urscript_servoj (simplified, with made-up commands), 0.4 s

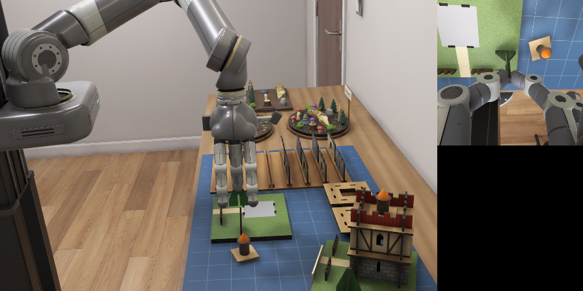R joints -35 68 -76 120 54 73 -1, 478 -203 145, -1 -9 -100, -14 -99 9, 0, tips 0 -13 175, 30 96 176, 0 8 177, -30 95 176. Torso joints 858. Base. Camera 357 -1173 624, 8 92 -37, 99 -12 -8
servoj([-0.6107, 1.1796, -1.3281, 2.0952, 0.9387, 1.2824, -0.0145])
rq_move(255)
set_thumb([0.000, -0.013, 0.175])
set_index([0.030, 0.096, 0.176])
set_middle([0.000, 0.008, 0.177])
set_ring([-0.030, 0.095, 0.176])
set_torso([0.858])
set_base([0.000, 0.000, 0.0000])

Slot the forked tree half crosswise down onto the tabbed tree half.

servoj([-0.5944, 1.1928, -1.3108, 2.0773, 0.9437, 1.2833, -0.0108])
set_thumb([0.000, 0.006, 0.166])
set_middle([0.000, -0.023, 0.160])
set_base([0.000, 0.000, 0.0001])
